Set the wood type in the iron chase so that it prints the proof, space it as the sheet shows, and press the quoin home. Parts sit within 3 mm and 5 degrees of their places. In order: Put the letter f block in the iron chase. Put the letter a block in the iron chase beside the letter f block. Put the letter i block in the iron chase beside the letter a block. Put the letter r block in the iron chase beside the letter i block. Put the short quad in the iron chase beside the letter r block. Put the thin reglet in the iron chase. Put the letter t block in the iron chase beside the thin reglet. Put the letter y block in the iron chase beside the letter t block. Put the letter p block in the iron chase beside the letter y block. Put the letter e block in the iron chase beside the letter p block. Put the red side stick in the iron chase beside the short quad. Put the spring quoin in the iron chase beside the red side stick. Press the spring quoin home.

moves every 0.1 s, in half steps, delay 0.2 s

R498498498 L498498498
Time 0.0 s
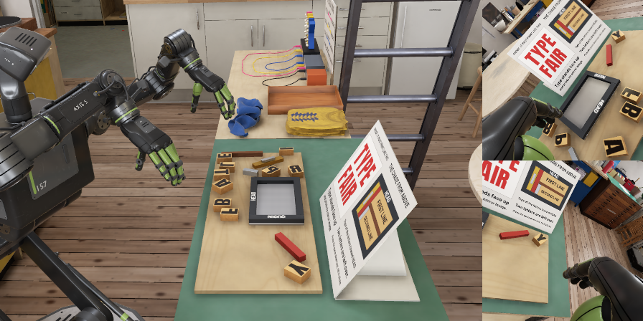C528 R447641501500600499589500454095t515488623i521606624m504606625r487607622l472604602e388603445 L472642593501600500411500545096t515512623i521394624m504394625r487393622l472396602e423642656

hold
Li501500500r500511501l500502501
Li502500500m501500500r500542494l502524507
Li502500500m502500500r502563467l506554496
Lr503551448l507561468
Ll505539455
Ll501511465
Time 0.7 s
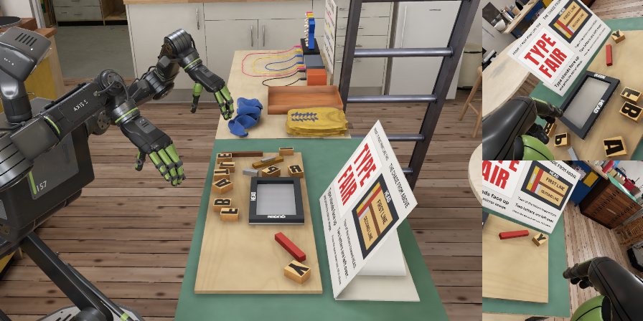C528 R447641501500600499589500454095t515488623i521606624m504606625r487607622l472604602e388603445 L472643593500600500411500545096t515512623i523395624m505394625r488437614l474423609e423641656

Ll500499484
Lr500500495l500499494
Ll501500497 B499502495
B496508483
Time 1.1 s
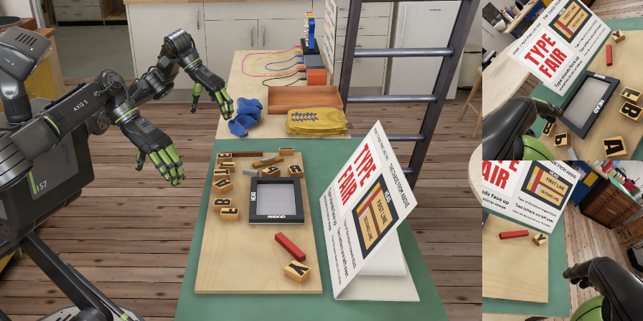C528 R447641501500600499589500454095t515488623i521606624m504606625r487607622l472604602e388603445 L472642593500600500411500545096t515512623i523394624m506394625r490460571l478461563e423641656

B493516466
R497498506 B490523452
B488528441
L498498504 B487531435
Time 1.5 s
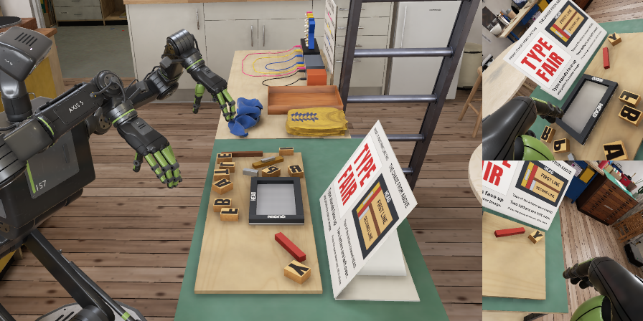C528 R445641499500600500586500449095t515488623i521606624m504606625r487607622l472604602e383603447 L475642589500600500413500550096t515512623i523394624m506394625r490460567l479461560e429642656

B488532433
B488530437
B489526444
B491521456
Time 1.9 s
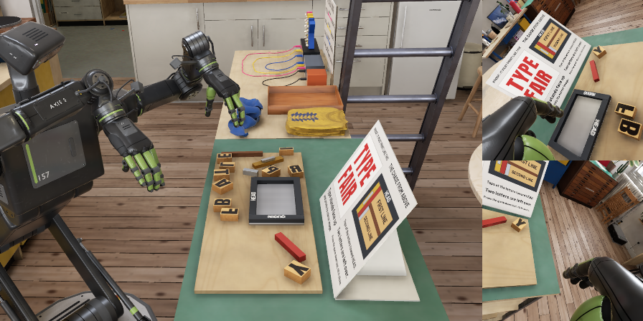C528 R437641497500600499575500434095t515488623i521606624m504606625r487607622l472604602e366603457 L483642580500600500424500566096t515512623i523394624m506394625r490460566l479461560e451642653

B495514472
B498505488
hold
hold
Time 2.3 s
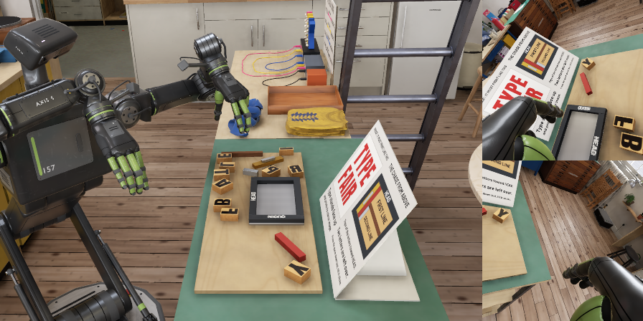C528 R431641496500600499565500424095t515488623i521606624m504606625r487607622l472604602e355603465 L488642572500600500434500575096t515512623i523394624m506394625r490460566l479461560e466641648

hold
hold
hold
hold
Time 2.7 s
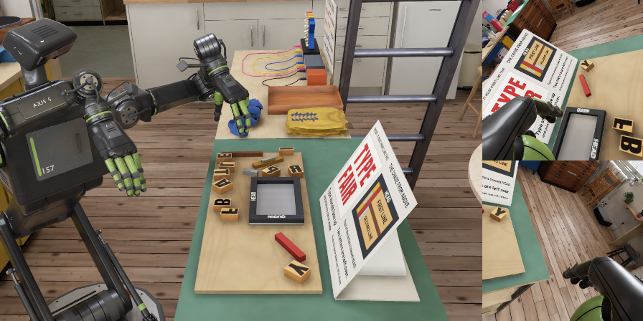C528 R430641494500600500565500424095t515488623i521606624m504606625r487607622l472604602e354603465 L488642570501600500434500575096t515512623i523394624m506394625r490460566l479461560e466641648

hold
hold
E508502
E531507
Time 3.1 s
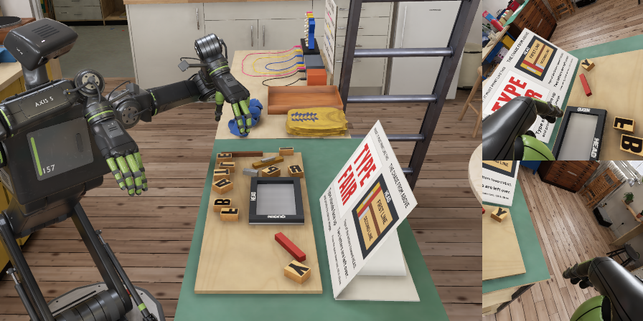C528 R431641495499600499565500424095t515488623i521606624m504606625r487607622l472604602e355603466 L488642571500600500434500575096t515512623i523394624m506394625r490460566l479461560e466642648

E558513
E574517
E567516
E543511
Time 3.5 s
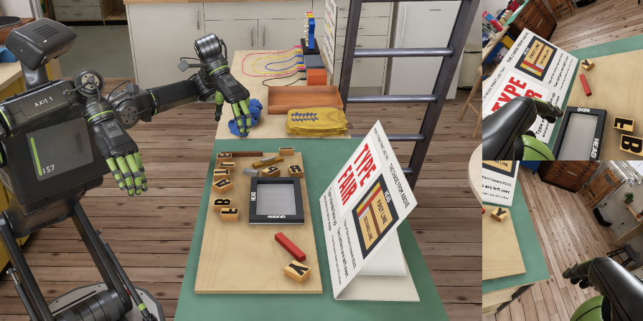C528 R431641495500600499565500424095t515488623i521606624m504606625r487607622l472604602e355603466 L488642571500600500434500575096t515512623i523394624m506394625r490460566l479461560e466642648

L498498500
hold
hold
hold
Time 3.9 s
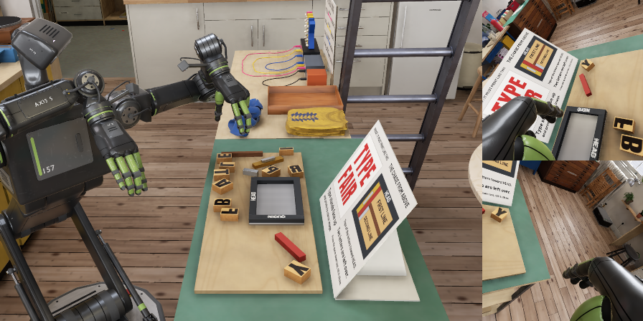C528 R431641495500600499565500424095t515488623i521606624m504606625r487607622l472604602e355603466 L488642571500600500434500575096t515512623i523394624m506394625r490460566l479461560e466642648

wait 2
L495498473500478500500t500492501i500511501m500508500
L491502445500454500500t500488501i500515501m500512500
L487512422500438500500t500487501i501513500m500512500
L486528412500428500500t500488500i501511500m500512500
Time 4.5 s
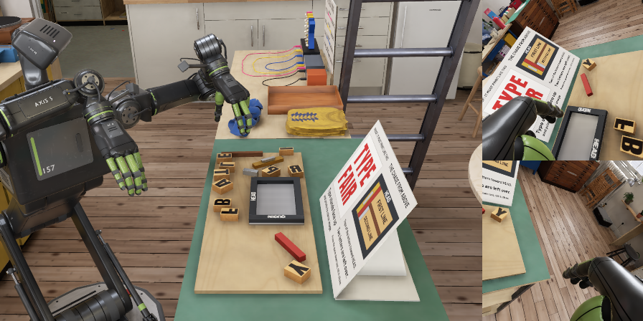C528 R431641495499600499565500424095t515488623i521606624m504606625r487607622l472604602e355603466 L488643567500600500426500567093t515508624i523401626m506398625r490460566l479461560e467632647

L488554418500432500500t500488500i500505500m500512500e506372414
L491576431500442500500t500494500i500506500m500505500e513414403
L495594451498458500500t500495500m500505500
L495602471498474500500t500493500i500505500r500499499l500500499
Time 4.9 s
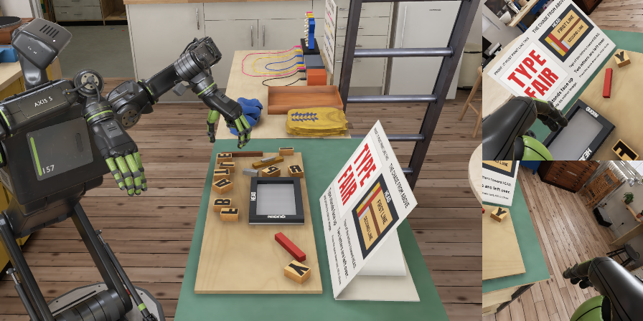C528 R431641495500600499565500424095t515488623i521606624m504606625r487607622l472604602e355603465 L486649552500600501404500530066t515494624i524414625m506412625r490460566l479461560e467609635

L495604487498486500500t500498500i500501500r500499500
L494602497t500492500i500504500m500504500r500499499
L496588500t500502500i500499500m501500500r499500500
L496566500
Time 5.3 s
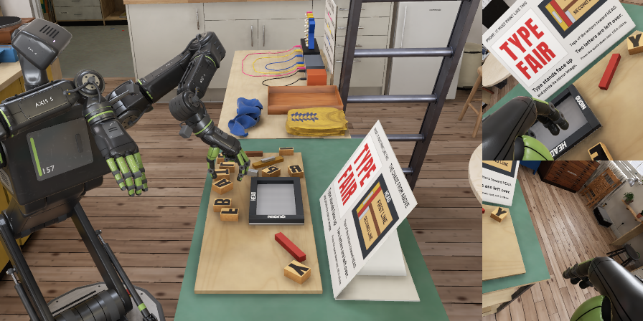C528 R431641495499600499565500424095t515488623i521606624m504606625r487607622l472604602e355603466 L485672544500600501400500508055t515487624i524418625m506417625r490460566l479461559e471604619

L496534500
L498510502
Lr501500500
hold
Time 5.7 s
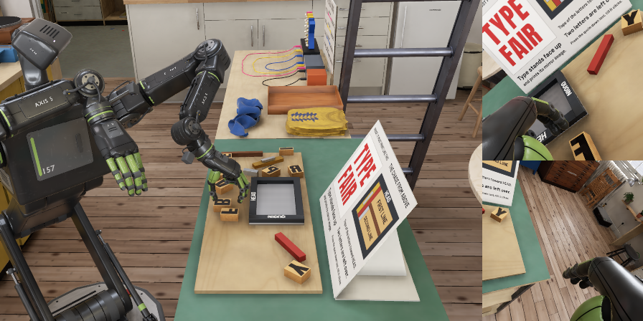C528 R431641495499600499565500424095t515488623i521606624m504606625r487607622l472604602e355603466 L485687544500600500400500507056t515488624i524418625m507417625r490460566l479461559e474607614

hold
hold
L496494500
hold
L496494500
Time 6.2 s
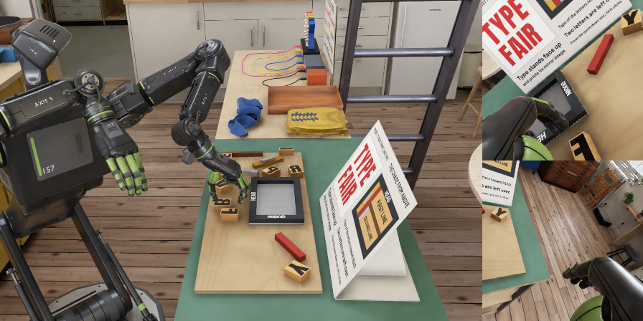C528 R431641495500600499565500424095t515488623i521606624m504606625r487607622l472604602e355603466 L485687544500600500400500507057t515489624i524417625m507417625r490460566l479461559e474608614

hold
hold
hold
L500514496500502500500t500497500i500502500m500501500
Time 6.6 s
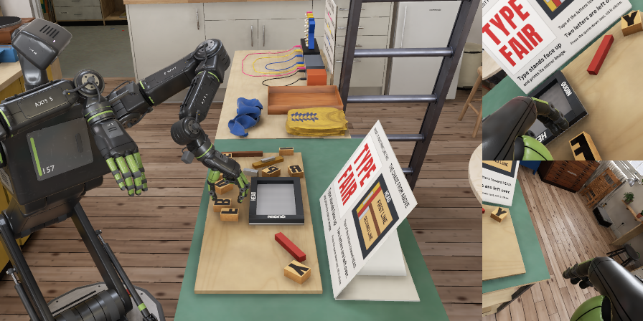C528 R431641495500600499565500424095t515488623i521606624m504606625r487607622l472604602e355603466 L485686544500600500400500507057t515489624i524417625m507417625r491460566l479461559e474607614

L503532494t500491499i500505500m499505499r500500499l500500499
L503536494500502500500t500496500i500502500m500502500r499500500l500500501e513520489
L500532496498502500500t501490499i500505500m500506499r500500498l500499499
L498530500t500504500i500499500m500499500r500500501l500500501
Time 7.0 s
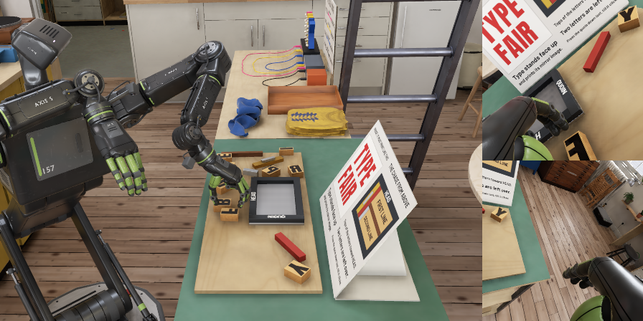C528 R431641495500600499565500424095t515488623i521606624m504606625r487607622l472604602e355603466 L485691543500600500400500509049t515484624i524421625m506420625r490460565l479461559e475608613

L498526502
L496516502m500498501
L498504500t500503501
Lt500501500
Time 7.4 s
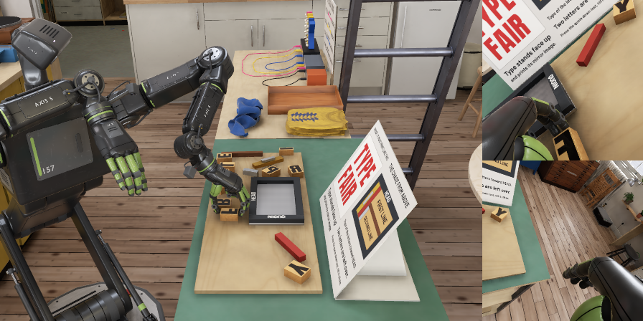C528 R431641495500600499565500424095t515488623i521606624m504606625r487607622l472604602e355603466 L486697543500600500400500509051t515485624i524420625m506420625r490460566l478461560e477612611

hold
Lt500494500i500505500m500505500
hold
Li500505500m500505500
Li500501500m500502499
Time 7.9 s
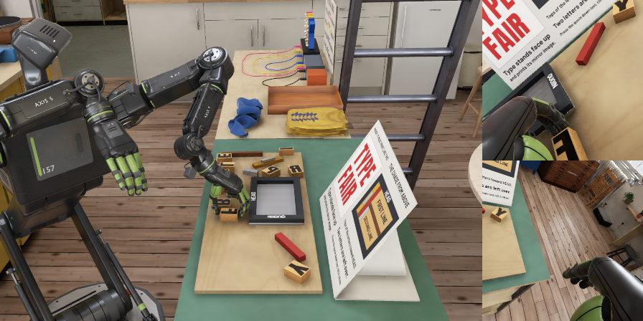C528 R431641495500600499565500424095t515488623i521606624m504606625r487607622l472604602e355603466 L486698543500600500400500509048t515485624i524422625m506422626r490460566l478461560e477612610

Lt501490498i499504499m500504498r500500498l501499498
Lt501483497i499507499m500507498r500500497
Lt501482497i499508499m500508498l501500497
Lt501482497i499509499m499509498r500500497l500500497
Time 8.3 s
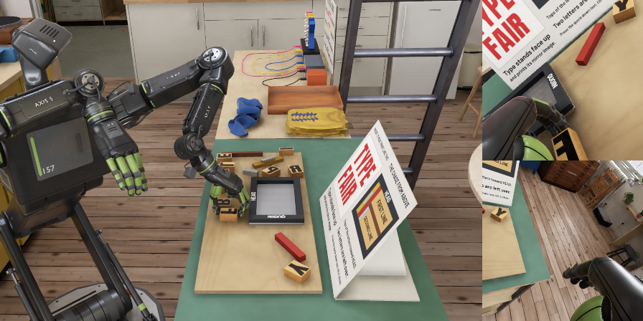C528 R431641495500600499565500424095t515488623i521606624m504606625r487607622l472604602e355603466 L486698543500600500400500509046t515484624i524423625m506423625r490460565l479461559e477612610

Lr500500497
Lr500500497l500500498
Lm500509498r500500497l501499498
L498494500
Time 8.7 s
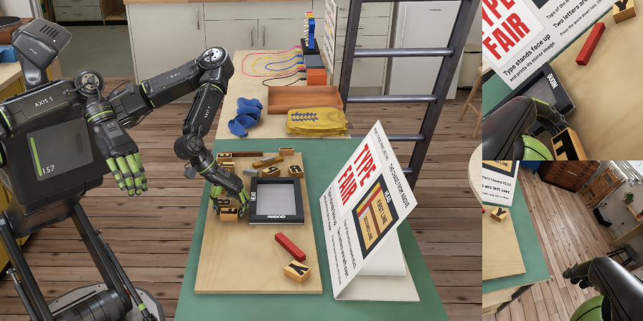C528 R431641495500600499565500424095t515488623i521606624m504606625r487607622l472604602e355603466 L486698543500600499400500509045t515483624i523423625m506423625r490460561l479460555e477612610

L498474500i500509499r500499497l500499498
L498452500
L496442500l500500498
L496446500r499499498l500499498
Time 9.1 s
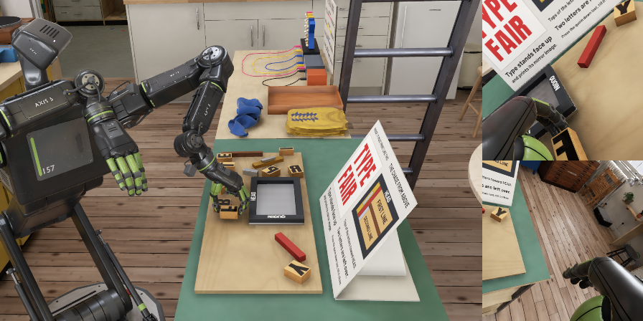C528 R431641495499600499565500424095t515488623i521606624m504606625r487607622l472604602e355603466 L486693542500600499400500509045t515483624i524423625m506423625r491459558l479459553e476610612

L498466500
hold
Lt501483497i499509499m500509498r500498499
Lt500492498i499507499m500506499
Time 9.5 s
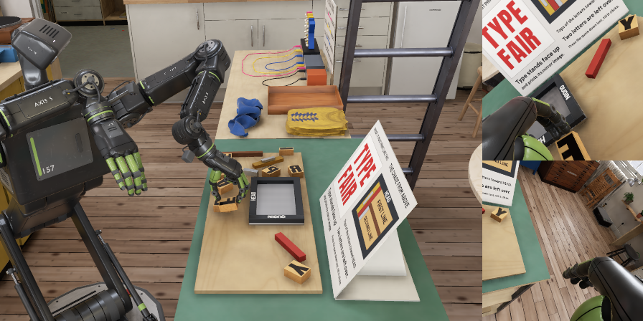C528 R431641495500600499565500424095t515488623i521606624m504606625r487607622l472604602e355603466 L486685543500600499400500509030t516473623i524429625m506429624r490458556l478458551e474608615

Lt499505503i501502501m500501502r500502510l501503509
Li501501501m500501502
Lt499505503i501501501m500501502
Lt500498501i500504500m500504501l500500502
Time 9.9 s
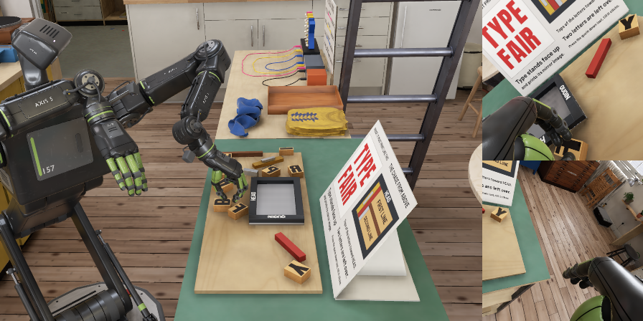C528 R431641495499600499565500424095t515488623i521606624m504606625r487607622l472604602e355603466 L486686542500600499400500509017t516467623i523435625m506434624r490459561l479461555e474608615

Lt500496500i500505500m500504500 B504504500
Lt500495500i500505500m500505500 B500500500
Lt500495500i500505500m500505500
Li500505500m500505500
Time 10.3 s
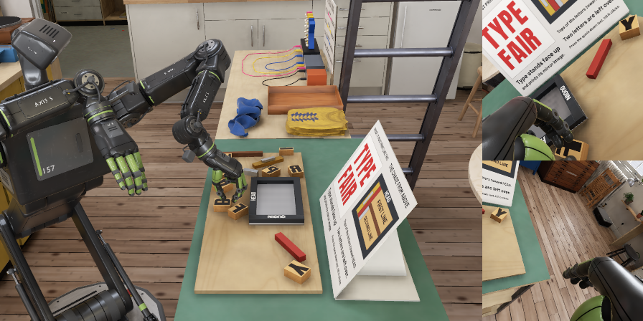C528 R431641495500600499565500424095t515488623i521606624m504606625r487607622l472604602e355603466 L486685542500600499400500509014t515467624i524439625m506438625r490460566l479461560e475608615

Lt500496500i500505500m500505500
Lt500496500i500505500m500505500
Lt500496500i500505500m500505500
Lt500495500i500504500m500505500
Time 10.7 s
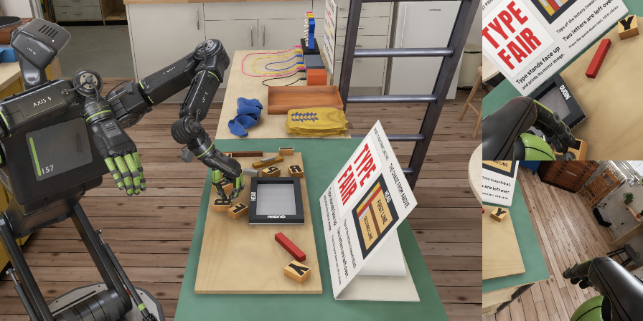C528 R430641495500600499565500424095t515488623i521606624m504606625r487607622l472604602e354603466 L485685542500600499400500509003t515462624i524445625m506444625r490460566l479461560e474608615

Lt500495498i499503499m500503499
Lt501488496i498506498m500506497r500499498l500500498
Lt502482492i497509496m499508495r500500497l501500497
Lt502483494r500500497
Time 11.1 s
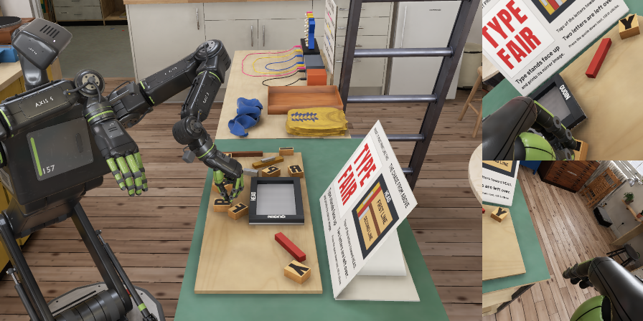C528 R431641495499600499565500424095t515488623i521606624m504606625r487607622l472604602e355603466 L486686543500600500400500509000t515458624i524449625m506449625r490460566l479461560e474608615

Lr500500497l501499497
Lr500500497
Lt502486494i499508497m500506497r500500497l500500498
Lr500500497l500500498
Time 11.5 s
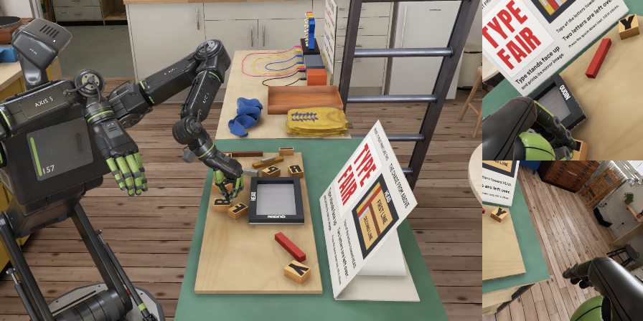C528 R431641495500600499565500424095t515488623i521606624m504606625r487607622l472604602e355603466 L486686542500600500400500509000t515455624i523449625m505450624r490460562l479461556e474608615

Lt501487493i499507497
L498498502500516500500t500495496i499501499m500500499r500500499
L500500502500536500500t500514501i501486502m500485502r500500503l500500503
L502500502498554500500t500528501i502472502m501472502r500500504
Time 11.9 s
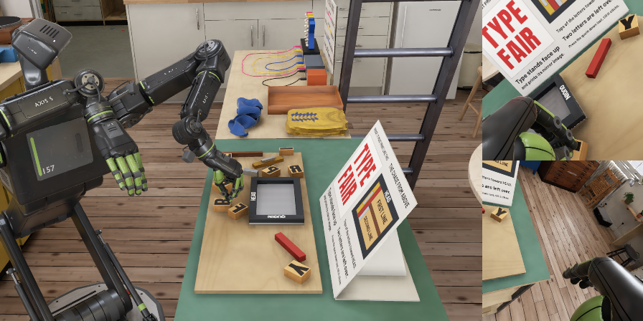C528 R431641495500600499565500424095t515488623i521606624m504606625r487607622l472604602e355603466 L486686542500600500401500511000t515455623i525450625m505450624r490460559l479460554e474608615

L502500504498566500500t500531502i501476501m500478501
L504500504498572500500i499483499m501483500r500500502l500500502
L504500502498574498500i498492498r500500502
L504500502498576498500r500500502l500500502
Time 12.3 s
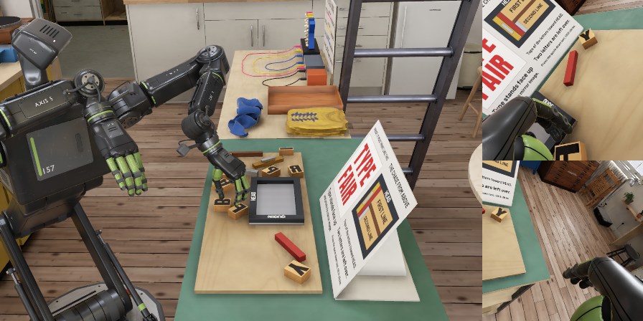C528 R431641495500600499565500424095t515488623i521606624m504606625r487607622l472604602e355603466 L487686543499600500414500551042t515482624i526425627m506425626r490460563l479461557e473615628

L504500504500576498500i499499500r500500502
L504498504498574498500t500499500i499500500m500500499r500500502
L504500504498574500500t500499500l501500501e497528510
L506500505500574500500
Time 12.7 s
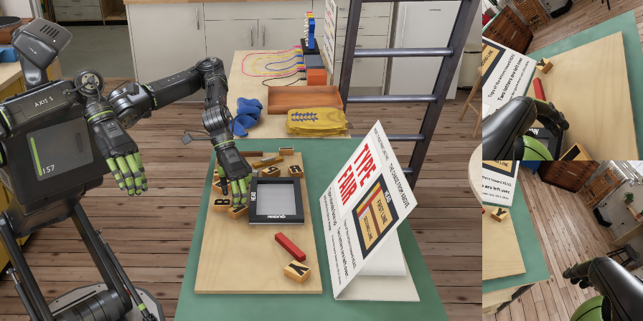C528 R431641495500600499565500424095t515488623i521606624m504606625r487607622l472604602e355603466 L488687544500600500461500592053t515487624i524419626m506419626r490460565l478461559e470630642

L506500505500574498500
L504500502498574498500
L504502502498576500500
L504500504500576500500
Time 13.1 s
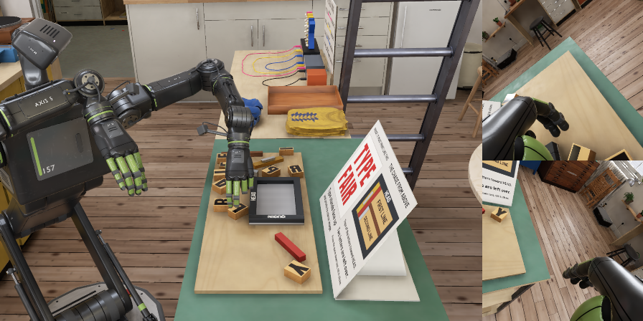C528 R431641495500600499565500424095t515488623i521606624m504606625r487607622l472604602e355603466 L490688545500600500508500600052t515487624i523419625m506420625r490460566l479461559e471629640

L504500504500574500500
L502500502498564500500
L500500502498552500500
L500498502498532500500
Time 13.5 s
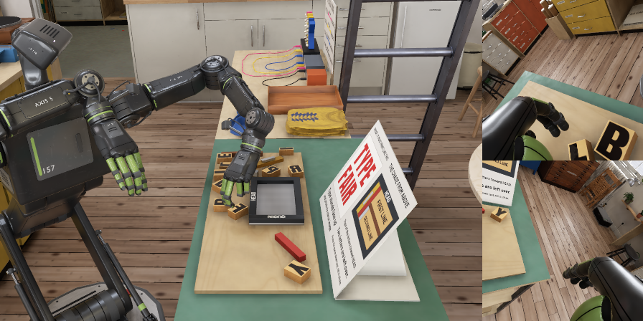C528 R431641495500600499565500424095t515488623i521606624m504606625r487607622l472604602e355603466 L491688546500600500559500581052t515487624i523419625m506420625r490460566l479461559e475624629

L498498502500512500500
hold
hold
L498496500
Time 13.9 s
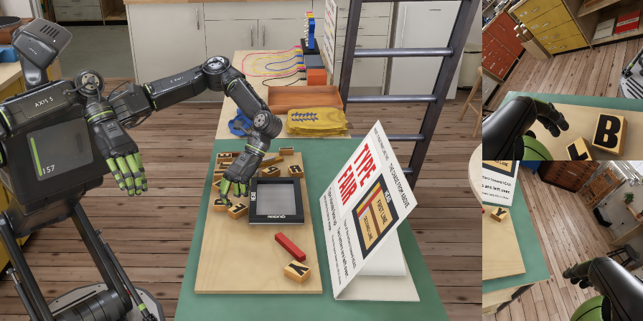C528 R431641495500600499565500424095t515488623i521606624m504606625r487607622l472604602e355603466 L491689546499600500574501567052t515487624i523419625m506420625r490460566l479461559e477623623

hold
L498506500
L496526504
L496540504500500498500
L496540504
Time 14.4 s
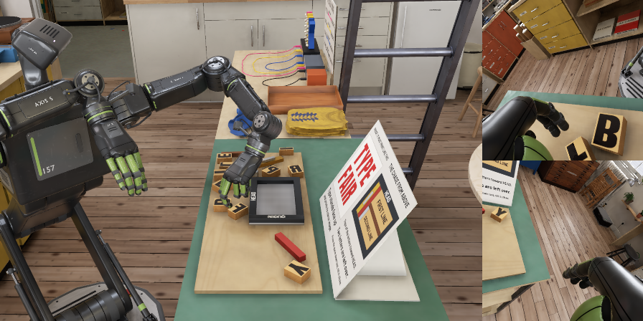C528 R431641495500600499565500424095t515488623i521606624m504606625r487607622l472604602e355603466 L491690546500600500574500567052t515487624i523419625m506420625r490460566l479461559e477623623

L496530502
L498514500
L498502500
hold
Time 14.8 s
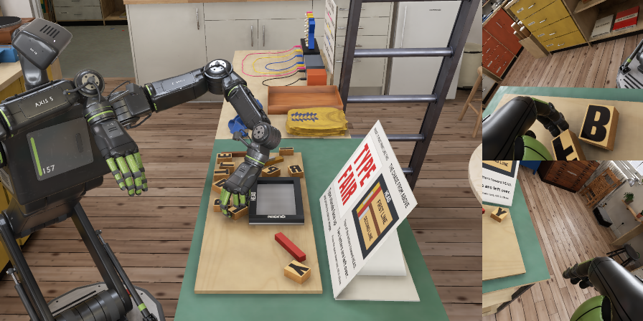C528 R431641495499600499565500424095t515488623i521606624m504606625r487607622l472604602e355603466 L491698547500600500574500567052t515487624i523419625m506420625r490460566l479461559e478625622

hold
Lt500495500i500505500m500505500
hold
Li500505500
Lt500498500i500501500m500501500
Lt501491499i500503499m500503499r500500498l500500499
Lt501484497i500506499m500506498r500500497l500500497
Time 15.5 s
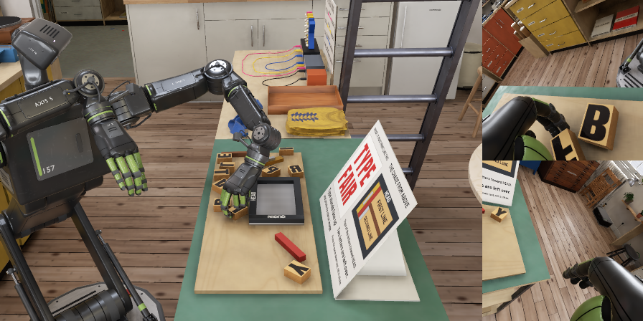C528 R431641495500600499565500424095t515488623i521606624m504606625r487607622l472604602e355603466 L491698547500600500574500567047t515485624i524423626m506423625r490460566l479461559e478625622

Lt501482497i499508499m500508498
Lt501482497i499509499m500509498r500500497l501500497
Li499510499r500500497
Ll500500498
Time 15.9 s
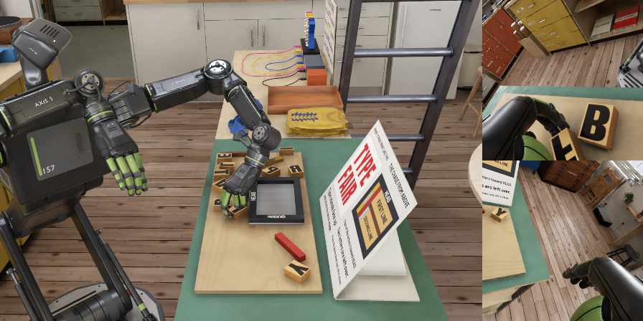C528 R431641495500600499565500424095t515488623i521606624m504606625r487607622l472604602e355603466 L491698547500600500574500567045t515483624i524423625m506423625r490460563l479461557e478625622

Lr500500497l500500498
L498488500
L498464500i499509499r500499497l500499498
L502444504500492500500
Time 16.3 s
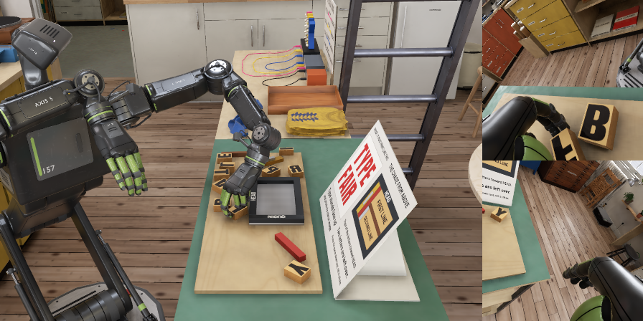C528 R431641495500600499565500424095t515488623i521606624m504606625r487607622l472604602e355603466 L491698547500600500574500567045t515483624i524423625m507423625r490460560l479460554e478625622

L511440513500474500500
L522448522500454500500r499499498l500499498
L531466531500438500500
L535480535502428500500
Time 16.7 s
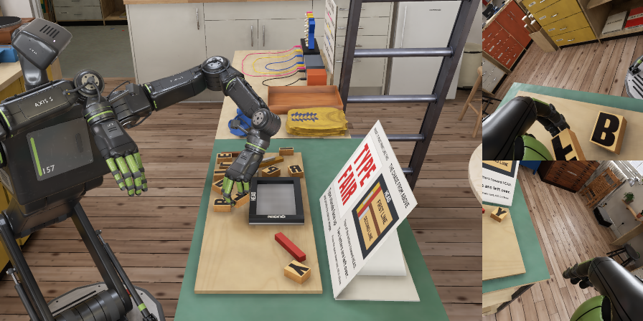C528 R431641495500600500565500424095t515488623i521606624m504606625r487607622l472604602e355603466 L493687548500600500564500577045t515483624i524423626m507423625r490459558l479459552e476624627

L537486534502426500500r500498499
L537488534500426500500
L537490534500426500500
L537494534502424500500
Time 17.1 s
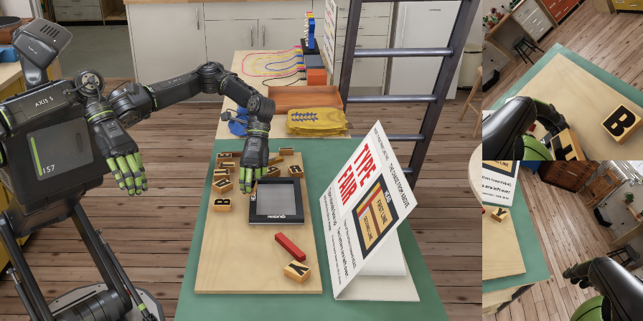C528 R431641495500600499565500424095t515488623i521606624m504606625r487607622l472604602e355603466 L502683556500600500516500599045t515483624i523423626m507423625r490458556l478459551e470632642

L537498534502424500500e478558524
L537502536502424500500
L537504538502426500500
L537506536502426498500
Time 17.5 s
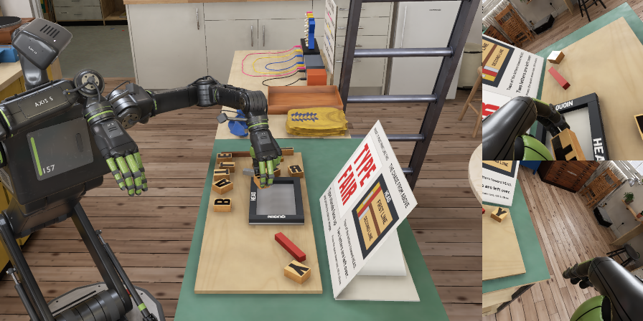C528 R431641495500600499565500424095t515488623i521606624m504606625r487607622l472604602e354603465 L510683564500600500460500592045t515483624i523423626m507423625r490457556l478459551e465648649

L539508536502426498500
L539510536502424500500
L537512536504424500500
L535512533504430500500
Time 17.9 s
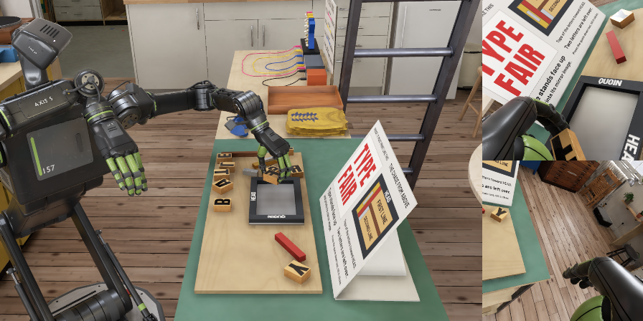C528 R431641495500600499565500424095t515488623i521606624m504606625r487607622l472604602e354603465 L519685571500600499417500556045t515483624i523423626m507423625r490457556l478459551e463653651

L529510529502440500500
L520508520502456500500
L509502511502478498500
hold
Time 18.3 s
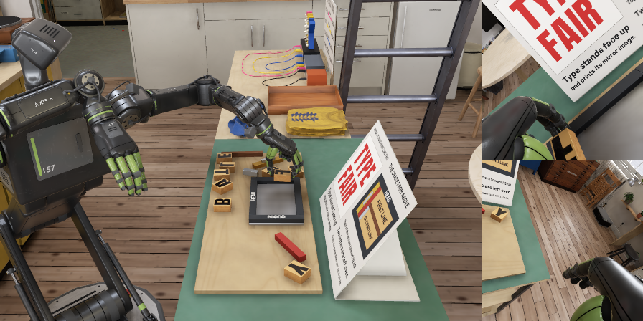C528 R431641495500600499565500424095t515488623i521606624m504606625r487607622l472604602e354603465 L526688578500600500401500510045t515483624i523423626m507423625r490457556l478459551e465647649

hold
L494508501499500490500
L490520501498498480500
L492526501
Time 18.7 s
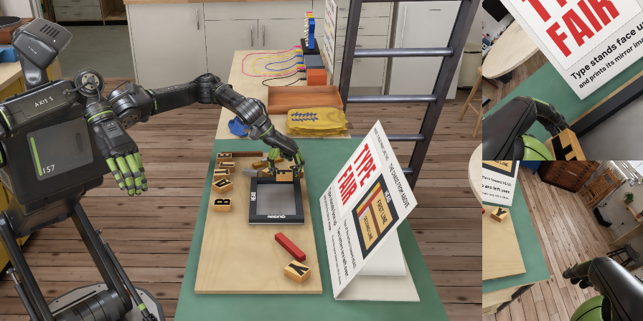C528 R431641495500600499565500424095t515488623i521606624m504606625r487607622l472604602e354603465 L527688579501600500400501504045t515483624i523423626m507423625r490457556l478459551e466644648

L496524502e496506504
L500518504500500498500e495500506
L504510504
L505504507
